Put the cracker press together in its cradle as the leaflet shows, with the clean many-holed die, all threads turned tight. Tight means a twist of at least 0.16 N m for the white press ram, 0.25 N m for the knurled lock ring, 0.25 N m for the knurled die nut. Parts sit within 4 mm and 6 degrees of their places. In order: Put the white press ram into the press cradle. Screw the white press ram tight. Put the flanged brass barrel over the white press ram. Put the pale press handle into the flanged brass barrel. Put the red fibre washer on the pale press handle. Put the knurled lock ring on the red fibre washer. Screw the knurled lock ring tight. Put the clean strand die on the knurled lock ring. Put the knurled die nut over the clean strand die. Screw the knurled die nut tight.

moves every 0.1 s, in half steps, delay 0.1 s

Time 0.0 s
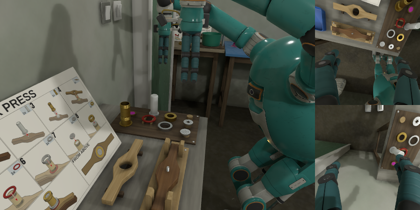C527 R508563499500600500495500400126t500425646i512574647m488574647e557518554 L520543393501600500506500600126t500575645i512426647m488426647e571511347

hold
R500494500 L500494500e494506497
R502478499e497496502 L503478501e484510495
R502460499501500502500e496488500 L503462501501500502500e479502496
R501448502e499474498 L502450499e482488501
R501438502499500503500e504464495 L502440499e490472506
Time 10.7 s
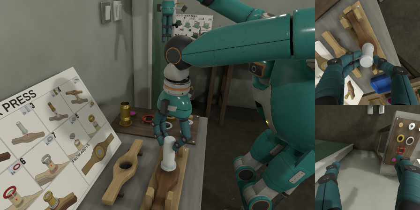C527 R511543509500600500495499400126t500425646i512574647m488574647e564503559 L510585368497600503570504429022t500520645i512480646m488480646e577509336

hold
hold
L500504500498502501500
L500508500
L500510500498500501500
L500510500
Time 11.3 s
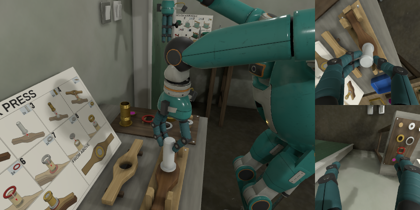C527 R511543509500600500495500400126t500425646i512574647m488574647e564503559 L510586368496600502570504429022t500520645i512480646m488480646e577509336

L500510500
L499508498
L499510498
L500510500i500508498m500508497
L500498500
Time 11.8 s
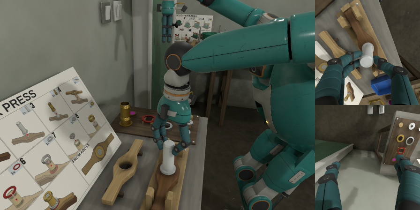C527 R511543509500600499495499400126t500425646i512574647m488574647e564503559 L510589368496600502570504429022t500520645i512480646m488480646e576510336

hold
hold
L500500500
hold
hold
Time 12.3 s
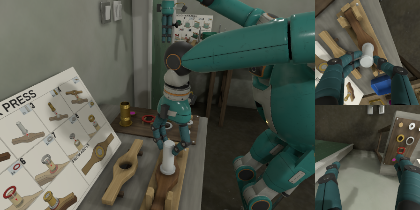C527 R511543509500600500495499400126t500425646i512574647m488574647e564503559 L509588368496600502570504429022t500520645i512480646m488480646e576510336

L500500500500546500500
L500502500500592500500
L499502498498608501500
L500502500497610499500
L500502500497610499500e491502505
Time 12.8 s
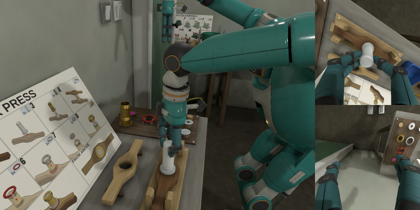C527 R511543509500600500495499400126t500425646i512574647m488574647e564503559 L509588368498600504503504400022t500520645i512480646m488480646e576512336

L500502500499610498500
L500502500500612500500
L500502500500610500500
L500502500498610501500
L501502502497610499500e491500508
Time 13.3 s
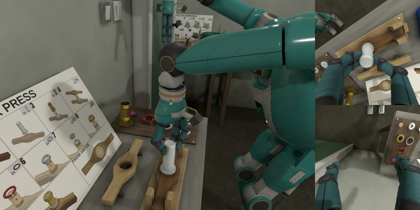C527 R511543509500600500495500400126t500425646i512574647m488574647e564503559 L509588368502600504415504447022t500520645i512481646m488480646e574513336

L501502502497610499500
L500502500500610500500
L500502500500612500500
L500502500497610499500
L502502499497610499500e496502500
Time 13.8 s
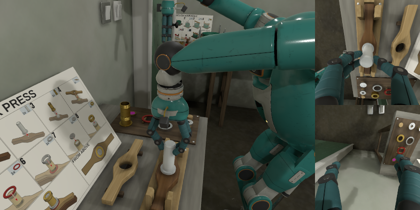C527 R511543509500600500495500400126t500425646i512574647m488574647e564503559 L509588369504600500411504546022t500520645i512481646m488481646e572515337

L502502499500610500500
L502502499500610500500
L502502499498612501500e501500497
L502502499498610501500
L502502499499608498500
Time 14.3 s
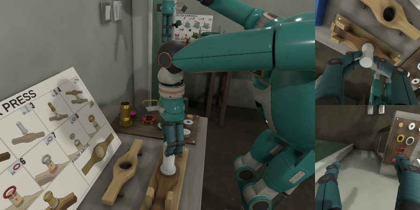C527 R511543509500600499495499400126t500425646i512574647m488574647e564503559 L509589369501600496495504600022t500520645i512481646m488481646e573515337

L501502497499608498500e504502495
L499502498500610500500
L501500497498612501500
L501500497498610501500e508500493
L499500498500610500500
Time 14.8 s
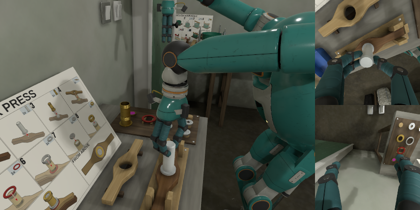C527 R511543509500600499495499400126t500425646i512574647m488574647e564502559 L510589368497600496584504555022t500520645i512481646m488481646e575516335

L499500498500608500500
L499500498498610501500
Re498500501 L500502500498602501500t500492497i500505498m500506498e503498498
L498500501500566500500t500497499i500502499m500502499
L498498501500520500500t500501500i500499500m500499500
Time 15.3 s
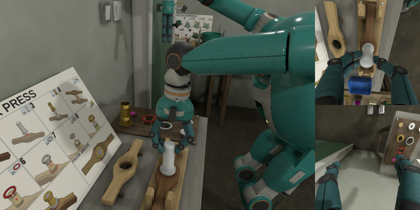C527 R511543509500600500495500400126t500425646i512574647m488574647e564503559 L510589368495600500595504469023t500520645i512480646m488480646e577516334

L500500500499492498500t500502500i500498500m500498500
L500500500501472497500t500503500i500497500m500497500
L498500501502440499500t500504500i500496500m500496500
L500500500502410499500
L500502500502396499500t500503500m500498500
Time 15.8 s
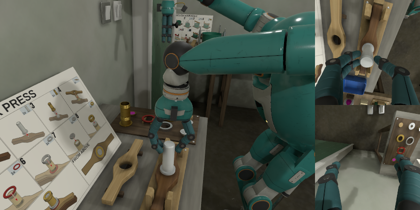C527 R511543509500600500495500400126t500425646i512574647m488574647e564502559 L509589368497600499599503511032t500525646i512476647m488476646e576516335

Re498500501 L498502501502392499500e492494507
L498500501503392498500
L500498500503392498500
L500500500502392499500
L500500500503392501500e498496501
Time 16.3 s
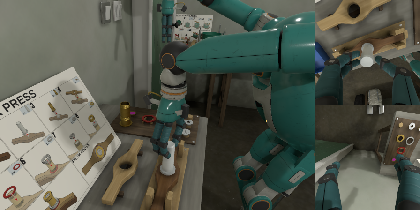C527 R511543509500600500495500400126t500425646i512574647m488574647e564502559 L509589368500600499542501591034t500527646i512475647m488475646e574515336

L500500500503394501500
L500500500503392501500
Re498502501 L500502500503392501500e501494502
L500500500501392502500
L500498500500392500500
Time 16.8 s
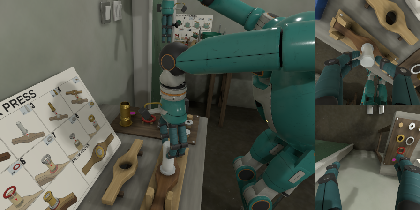C527 R511543509500600500495500400126t500425646i512574647m488574647e564502559 L509589369500600500445500584034t500527646i512475647m488475646e574514336

L500500500500392500500
L499500498500392500500
Re498500501 L500500500502392499500e499492503
L500500500503394501500
L500500500501394502500
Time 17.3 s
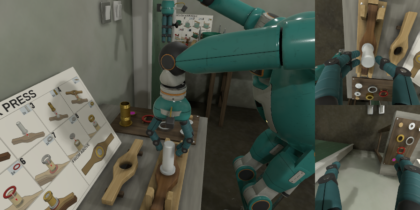C527 R511543509500600500495500400126t500425646i512574647m488574647e564502559 L509589368500600500400500498034t500527646i512475647m488475646e574513336

L500500500500392500500
L500500500502390499500e498492505
L500500500502392499500
L500500500500392500500
L500500500500392500500
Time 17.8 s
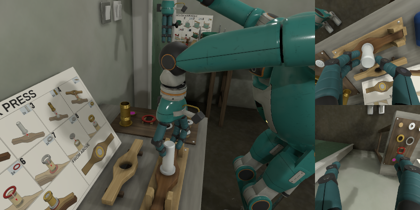C527 R511543509500600499495499400126t500425646i512574647m488574647e564503559 L509589368500600500451500413034t500527646i512475647m488475646e574512337

L500500500500394500500
L500500500502394499500e500490504
L500500500503392501500t500496500i500504500m500503500
L500500500501392502500t500495500i500505500m500504500
L502500499500400500500t500495500i500505500
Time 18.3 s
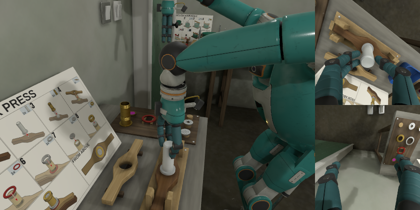C527 R511543509500600500495499400126t500425646i512574647m488574647e564503559 L509589368500600500548500412029t500524646i512478647m488477646e574511337

L502500499500438500500t500495500i500505500m500504500
L500500500500478500500t500499500i500505500m500504500
Lt500499500i500501500m500499500
Lt500495498i500503499m500502499
L500500500500508500500t500490497i500505498m500505499
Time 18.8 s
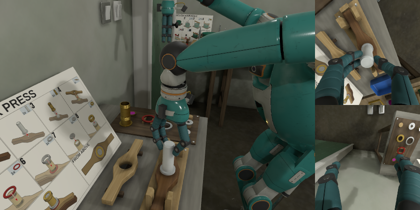C527 R511543509500600499495499400126t500425646i512574647m488574647e564503559 L509589368500600500570500428025t500522646i512481647m488479646e574511337

L500502500500546500500t500489496i500507497m500507498
L500502500500588500500t500492498i500505498m500505499
L500500500499606498500i500505498e498502501
L498500501499608498500t500492497i500506498m500505498
L498500501500610500500t500491497
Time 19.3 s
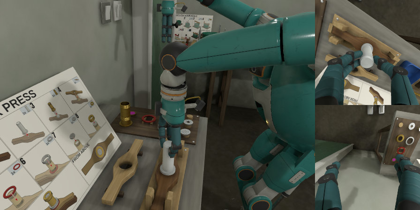C527 R511543509500600500495500400126t500425646i512574647m488574647e563503559 L509589368501600500502500400023t500521646i512481646m488480646e574512337

L500500500498610501500
L500502500498610501500i500507498m500506499e502500499
L500500500500610500500
L501500502499610498500
L501502502497610499500t500490496m500506498
